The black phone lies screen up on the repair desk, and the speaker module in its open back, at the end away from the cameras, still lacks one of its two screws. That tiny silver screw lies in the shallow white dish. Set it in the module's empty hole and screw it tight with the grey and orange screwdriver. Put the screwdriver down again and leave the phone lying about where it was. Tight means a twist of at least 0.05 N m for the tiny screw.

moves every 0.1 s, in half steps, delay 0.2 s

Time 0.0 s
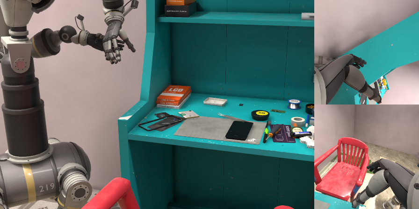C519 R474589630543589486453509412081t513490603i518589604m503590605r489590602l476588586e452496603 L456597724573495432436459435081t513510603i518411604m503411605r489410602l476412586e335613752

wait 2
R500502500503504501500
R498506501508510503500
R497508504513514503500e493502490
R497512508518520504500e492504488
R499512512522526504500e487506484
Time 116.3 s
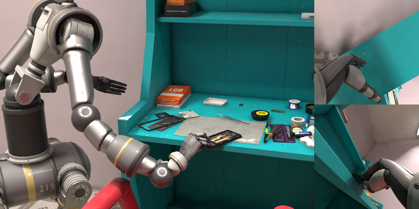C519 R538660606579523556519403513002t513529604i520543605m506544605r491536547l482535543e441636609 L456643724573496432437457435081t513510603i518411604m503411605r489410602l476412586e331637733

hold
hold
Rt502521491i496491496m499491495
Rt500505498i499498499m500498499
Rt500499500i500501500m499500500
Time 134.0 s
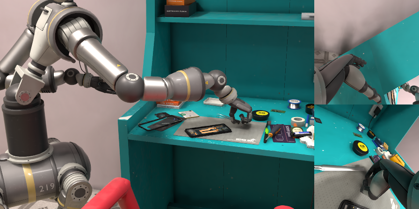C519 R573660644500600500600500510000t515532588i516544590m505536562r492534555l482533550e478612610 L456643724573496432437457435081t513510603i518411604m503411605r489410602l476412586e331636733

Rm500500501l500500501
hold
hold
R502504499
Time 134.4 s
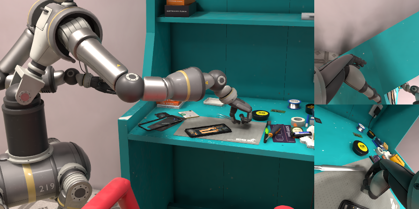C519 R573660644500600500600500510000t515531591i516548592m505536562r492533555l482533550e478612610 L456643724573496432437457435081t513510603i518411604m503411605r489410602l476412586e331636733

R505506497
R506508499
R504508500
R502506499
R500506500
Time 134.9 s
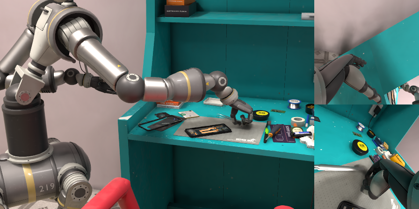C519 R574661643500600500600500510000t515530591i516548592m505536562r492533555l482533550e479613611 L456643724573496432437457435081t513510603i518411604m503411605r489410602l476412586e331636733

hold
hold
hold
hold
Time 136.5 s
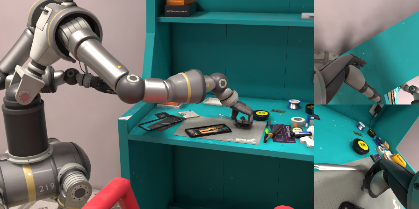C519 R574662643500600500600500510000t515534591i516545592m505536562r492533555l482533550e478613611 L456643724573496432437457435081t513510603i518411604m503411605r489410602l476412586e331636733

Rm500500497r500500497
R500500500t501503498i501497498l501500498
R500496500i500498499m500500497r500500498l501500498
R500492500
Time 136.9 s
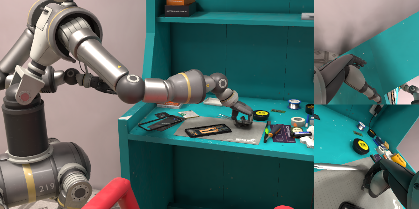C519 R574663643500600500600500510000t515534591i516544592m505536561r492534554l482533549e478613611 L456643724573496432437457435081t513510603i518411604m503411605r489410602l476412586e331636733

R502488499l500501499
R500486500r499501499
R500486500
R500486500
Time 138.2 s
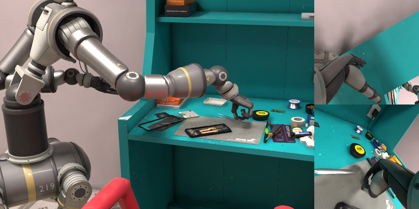C519 R574655643500600500600500510000t515534590i516544592m505536558r491534551l482534547e479610610 L456643724573496432437457435081t513510603i518411604m503411605r489410602l476412586e331636733

hold
hold
R497502504500498500500
R489504510500492500500
R480508517500484500500e487510493
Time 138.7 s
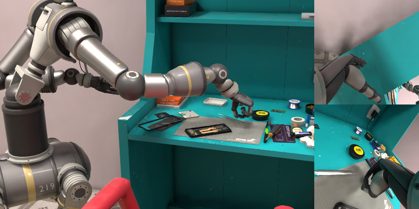C519 R574654643500600500600500510000t515534590i516544592m505536558r491534551l482534547e479610610 L456643724573496432437457435081t513510603i518411604m503411605r489410602l476412586e331636733

R468510525500476500500e481520494
R458514533500468500500e474526493
R447510536500460500500e467530492
R436510537500452500500e461536493
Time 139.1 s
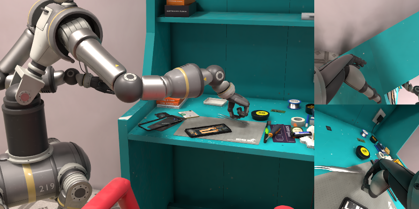C519 R570656647500600500598500521000t515534590i516544592m505536558r491534551l482534547e476612608 L456643724573496432437457435081t513510603i518411604m503411605r489410602l476412586e331637733

R430506534500448500500e457540495
R427500524500446500500e458540497
R429496516500446500500e459536499
R432494508500448500500e464528500
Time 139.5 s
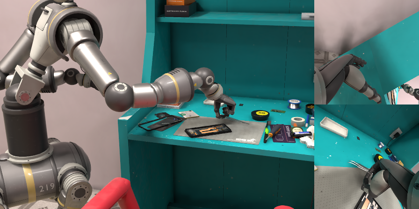C519 R557658655500600500585500553000t515534590i516544592m505536558r491534551l482534547e468619607 L456643724573496432437457435081t513510603i518411604m503411605r489410602l476412586e331637733

R437490503500452500500t500503498l500500499e470518498
R445490499500460500500t500504498i501497498m500500499e475510495
R460492496500470500500i501496498m500501498r500501499e482506496
R475494495501480502500t500503499i501497499l500500499e490502498
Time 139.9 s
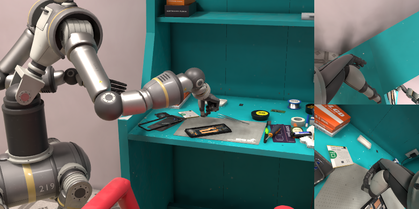C519 R540656657501600500555500583000t515534590i516544592m505536558r491534551l482534546e458626606 L456643724573496432437457435081t513510603i518411604m503411605r489410602l476412586e331637733

R490498498i500498499
R498500501m500500501
R500502500498500501500t500503498l501500501
R500500500
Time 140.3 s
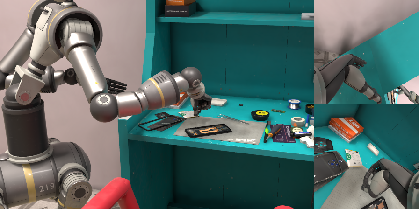C519 R536655657500600501545499589000t515534591i516544592m505537556r491535550l482534545e457626606 L456643724573496432437457435081t513510603i518411604m503411605r489410602l476412586e331636733

hold
L503500496498502501500
Ri500498499r500499501 L508502485495506503500
L515506468489510505500e520522508
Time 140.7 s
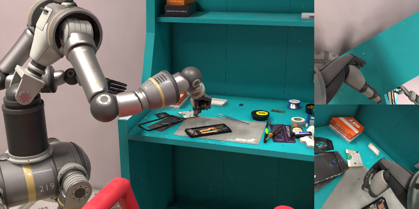C519 R536655657500600500545500589000t514535590i516543591m505537557r491535550l482534546e457626606 L456643724573496432437457435081t513510603i518411604m503411605r489410602l476412586e331636733

L523512448485518510500e532534510
Rt501503498i501497498m500500499r500500499l500500499 L529514429480524515500e547544512
Rt501504498i501496498 L530514415479530520500e559550515
Rt501503499i501497499m500500498r500501498 L528518405481534525500e571554520
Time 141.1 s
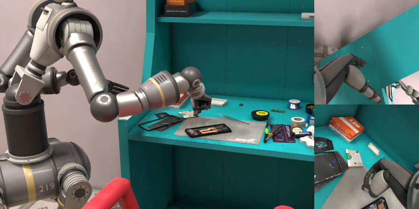C519 R536655657500600500545500589000t514535590i516544591m505537557r492534551l482534546e457626606 L459644717567494426434450444081t513510603i518411604m503411605r489410602l476412586e335641734

Rt501502499i500498499m500500499 L523522400486534530500e582554523
Rm500500501r500501500 L516526400493534535500e591552528
Rr500500501 L509530408501532538500e596548529
Rt500502499l500500501 L502536420511526539500e599540530
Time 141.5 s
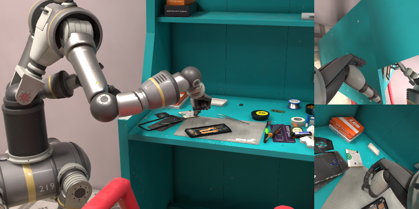C519 R536655657500600500545500589000t514535590i517543591m506537555r492535549l482534545e457626606 L464648696550493413435432468081t513510603i518411604m503411605r489410602l476412586e350652737

Ri500499499r500499501 L497544437519520537500e600532532
L495544455525514535500e594522530
L495544473527508531500e586514528
L498538487528502524500e575508524
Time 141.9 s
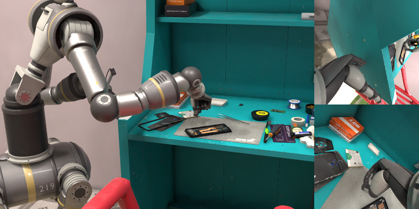C519 R536655657500600500545500589000t514535590i516544591m506537557r492535551l482534546e457626606 L464658677530514406453416473081t513510603i518411604m503411605r489410602l476412586e376662745

L501532497524500517500e559504519
L501524502519498511500e543502514
L501514502513498507500e527500509
L501506502e513500504
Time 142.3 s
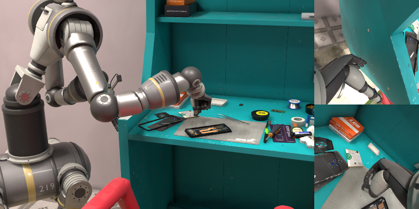C519 R536655657500600500545500589000t514535590i516544591m506537557r492535551l482534546e457626606 L464666675525536410467416457081t513510603i518411604m503411605r489410602l476412586e389663750

L500502500503500501500
hold
hold
R498502501
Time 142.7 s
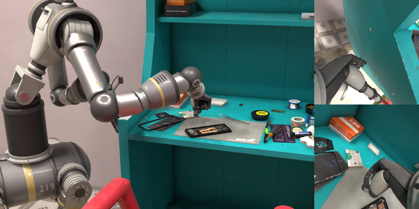C519 R536655657500600500545500589000t514535590i516544591m506537557r492535551l482534546e457626606 L464668675525541412469417453081t513510603i518411604m503411605r489410602l476412586e391663750

R496506502
R493512504
R489516505
R489518505
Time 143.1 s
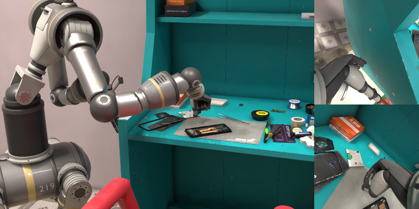C519 R535656657500600500545500589000t514535590i516544591m506537557r492535551l482534546e457626606 L464668675525541412469418453081t513510603i518411604m503411605r489410602l476412586e391663750

R489518505
R491516505
R495510503
hold
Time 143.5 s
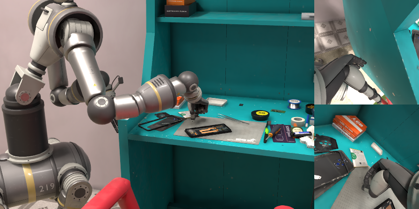C519 R533660658499600500545500589000t514535590i516544591m506537557r492535551l482534546e455628606 L464668675525541412469418453081t513510603i518411604m503411605r489410602l476412586e391663750

hold
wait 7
Re501486488
Rm500500501e505456470
Rt501501499e511432461
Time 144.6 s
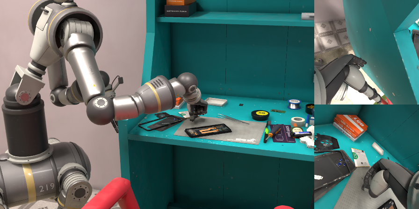C519 R532661658500600500545500589000t514535590i516544591m506537557r492535551l482534546e454629606 L464668675525541412469418453081t513510603i518411604m503411605r489410602l476412586e391663750

Re514424461
Re517422467
Re520422474
R500500500e521424480
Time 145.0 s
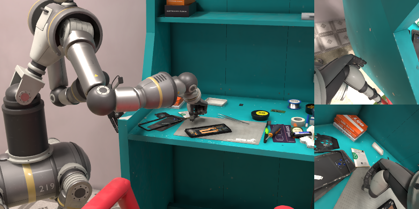C519 R532661658500600500545500589000t515534590i516544591m506537557r492535551l482534546e457612598 L464668675525541412469418453081t513510603i518411604m503411605r489410602l476412586e391663750

Rt500502499i500498499r500500501e522426486
R500500500e520432492
Re518442495
Re518452500
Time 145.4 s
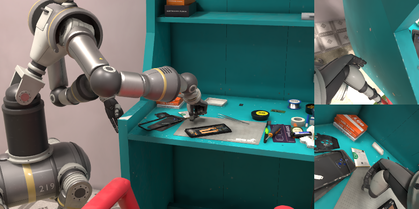C519 R532661658500600500545500589000t515534590i516544591m506537557r492535551l482534546e461599595 L464668675525541412469418453081t513510603i518411604m503411605r489410602l476412586e391663750

Re511468499
hold
hold
hold
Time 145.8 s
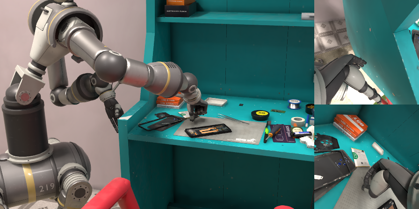C519 R532661658500600500545500589000t514534590i516544591m506537557r492535552l482534546e465589595 L464668675525541412469418453081t513510603i518411604m503411605r489410602l476412586e391663750

hold
R500500500500508500500
R500500500500518500500
R498500501500528500500i500499500m500500501l501500501
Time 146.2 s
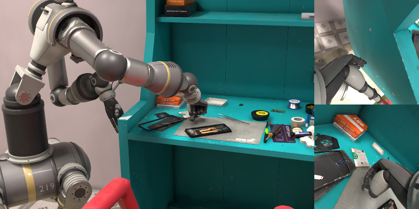C519 R532661658500600500545500589000t514534590i516544591m506537557r492535552l482534546e465589595 L464668675525541412469418453081t513510603i518411604m503411605r489410602l476412586e391663750

R496500500500536500500t501499500i500501500m500500502r500500502l500500501
R496500502500538500500t500497501i499504501m500501503r500499503l500500501
R498500501500540500500i499503500m500500502l500500501
R498500501500540500500t500497500i500503500m500500502r500500502l500500501
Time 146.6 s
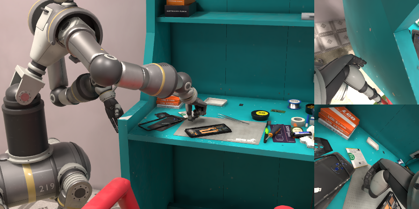C519 R532661659500600500564500577000t515534590i516545591m506537559r492534553l482534547e461592593 L464668675525541412469418453081t513510603i518411604m503411605r489410602l476412586e391663750

R496500502500538500500t500498500r500500501l500500501e490512498
R496500502500534500500i500501500m500500501r500500501l500500501
R498502501500528500500m500500502l500500501
R500502500500516500500
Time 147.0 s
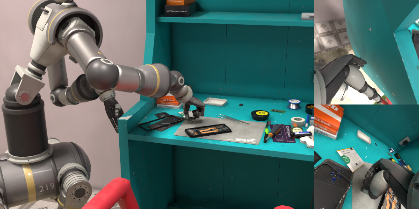C519 R531661659500600500585500553000t514531590i516548591m506537561r492534555l482534548e458596593 L464668675525541412469418453081t513510603i518411604m503411605r489410602l476412586e391663750

R500504500500506500500l501499502
hold
Rl500500501
hold
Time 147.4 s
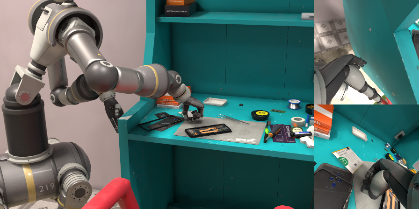C519 R531661659500600500589500546000t514530590i515548592m506537563r492534556l482533550e458597593 L464668675525541412469418453081t513510603i518411604m503411605r489410602l476412586e391663750

hold
hold
Rl501499500
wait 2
R497502504
R496504506
R497506504
R498506501
hold
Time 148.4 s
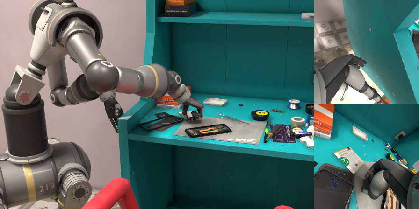C519 R531662660500600500588500547000t514530590i515548592m506537563r492534556l482532550e458597593 L464668675525541412469418453081t513510603i518411604m503411605r489410602l476412586e391663750

R500502500
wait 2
Rt500502500i500499500
Rt500505500i500496500
hold
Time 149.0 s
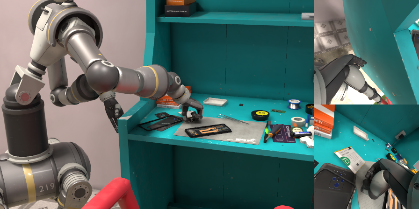C519 R531663660500600500589500547000t514530590i516548591m506537563r492534556l482532550e459597593 L464668675525541412469418453081t513510603i518411604m503411605r489410602l476412586e391663750

Rt500504500i500496500
Rt500500499i500499500
Rt501502499i501497499m500500498r500500498l500501499
Rm500500497l500500498
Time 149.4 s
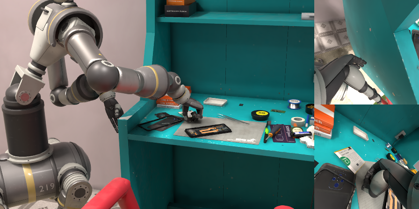C519 R531663660500600500589500547000t514535591i516545592m506537563r492534556l482532550e459597593 L464668675525541412469418453081t513510603i518411604m503411605r489410602l476412586e391663750

Rr500500497
Rt500502499m500500497l500500498
Ri500498499r500500498
R500498500500498500500m500500498r500501498
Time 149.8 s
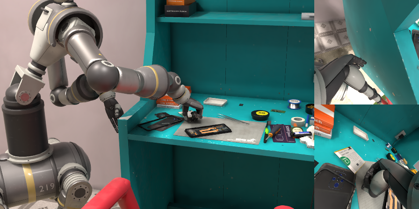C519 R531663660500600500589500547000t515535590i516544591m506537560r492534553l482533548e459597593 L464668675525541412469418453081t513510603i518411604m503411605r489410602l476412586e391663750

R500496500500494500500l500501499
R500496500500482500500
R501496502500470500500
R501496502500464500500
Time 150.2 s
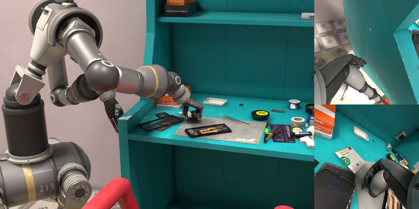C519 R530662660500600500587500550000t515535590i516544591m506537558r492534551l482533547e459596593 L464668675525541412469418453081t513510603i518411604m503411605r489410602l476412586e391663750

R502496499500462500500
R502498499500462500500
R501498502500464500500
R501498502500478500500
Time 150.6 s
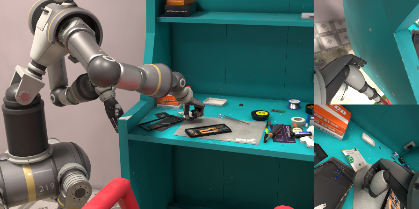C519 R531661660500600500570500571000t515535590i516544591m506537558r492534551l482534547e461592593 L464668675525541412469418453081t513510603i518411604m503411605r489410602l476412586e391663750

R500500500500492500500
hold
hold
hold
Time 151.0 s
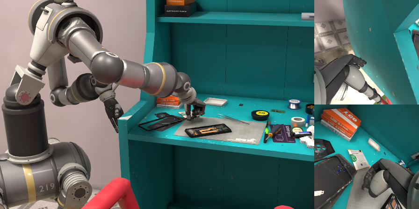C519 R531661660500600500560500580000t515535590i516544591m506537558r492534551l482534547e462590594 L464668675525541412469418453081t513510603i518411604m503411605r489410602l476412586e391663750

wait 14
R500496500500510500500
R499492498500524500500
R496492497500538500500
R496492493500548500500
R497494490502552499500
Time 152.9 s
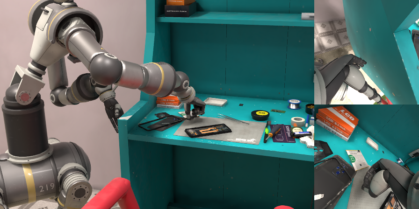C519 R531660660500600500566500575000t515535590i516544591m506537558r492534551l482534547e461592593 L464668675525541412469418453081t513510603i518411604m503411605r489410602l476412586e391663750

R495496487504554498500
R492500484504554498500e472532498
R492500484502554499500e478532500
R492500484503554501500e485534506
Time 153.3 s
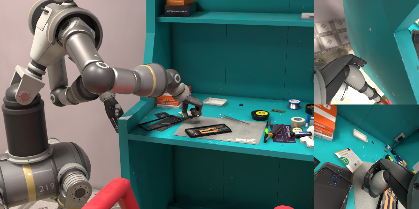C519 R530659657501600501592499540000t515535590i516544591m506537558r492534551l482534547e453600592 L464668675525541412469418453081t513510603i518411604m503411605r489410602l476412586e391663750

R494500485504554500500e490532507
R494500483502552499500
R492500484502552499500
R493500486502554499500
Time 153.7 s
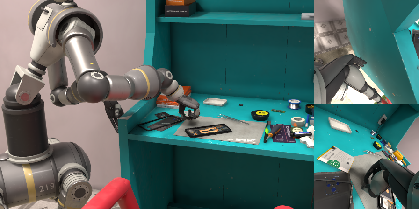C519 R528659654502600503600498506000t515535590i516544591m506537558r492534551l482534547e451606593 L464668675525541412469418453081t513510603i518411604m503411605r489410602l476412586e391663750

R493500486503554501500
R492500484503552501500
R492500484502552499500
R492500484502552499500e515528520
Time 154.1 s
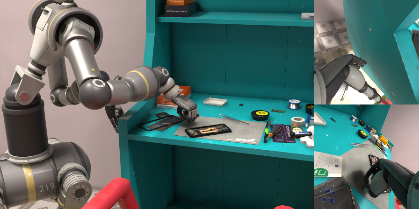C519 R526659650504600504592498461000t515535590i516544591m506537558r492534551l482534547e452614596 L464668675525541412469418453081t513510603i518411604m503411605r489410602l476412586e391663750

R494500485504552498500e515528521
R494500483503554501500e515534524
R492500484503554501500e515538528
R493500486502552499500e513538529
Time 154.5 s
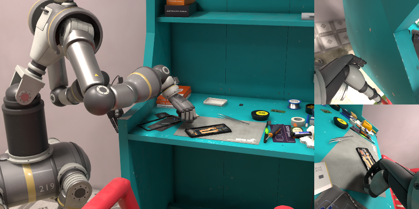C519 R525659647507600504570498429000t515535590i516544591m506537558r492534551l482534547e455620601 L464668675525541412469418453081t513510603i518411604m503411605r489410602l476412586e391663750

R493500486502550499500e512532528
R494500488503542501500e519504511
R495502491503530501500e527468491
R499500494500514500500e520466487
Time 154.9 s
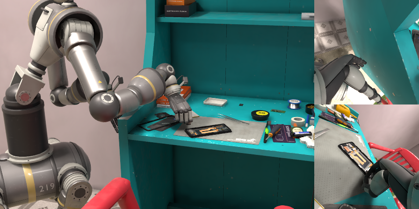C519 R523659644508600503541499409000t515535590i516544591m506537558r492534551l482534547e457626606 L464668675525541412469418453081t513510603i518411604m503411605r489410602l476412586e391663750

hold
R500500500500500500500
hold
hold
